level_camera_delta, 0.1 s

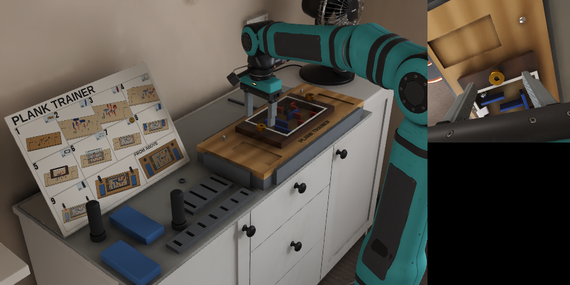R 110 661 1270, 0 100 0, -66 0 75, 74. Camera 792, -1 50 86, 100 3 0

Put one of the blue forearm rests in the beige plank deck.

R466504461499478501500
